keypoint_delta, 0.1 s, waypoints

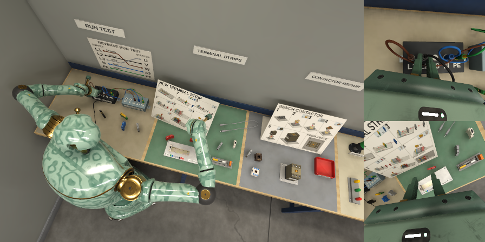R 122 1101 458, 10 93 37, 83 13 -55, 34. L -549 1341 839, 24 84 49, 89 1 -45, 12. Base. Camera 1415, 3 91 42, 100 -4 0

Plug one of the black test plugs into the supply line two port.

R500501501 L500499501508502494492502502 B500500500
